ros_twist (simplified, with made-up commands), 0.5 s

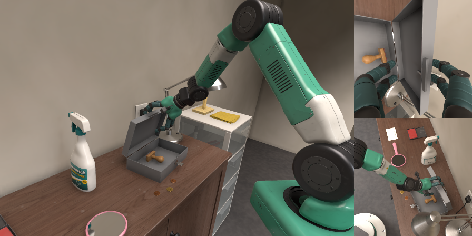R 400 -535 196, 58 -43 -70, 56 -42 72, 74, tips 18 -45 146, 18 45 147, -18 45 146, -18 -45 146. Camera 472 326 534, -18 -92 -34, -98 16 10

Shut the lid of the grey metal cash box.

twist: {linear: {x: -0.118, y: 0.089, z: -0.076}, angular: {x: -0.08, y: -0.09, z: 0.00}}
gripper: {position: 0.074}
thumb: {thumb_x: 0.000, thumb_y: 0.000, thumb_z: 0.000}
index: {index_x: 0.000, index_y: 0.000, index_z: 0.000}
middle: {middle_x: 0.000, middle_y: 0.000, middle_z: 0.000}
ring: {ring_x: 0.000, ring_y: 0.000, ring_z: 0.000}
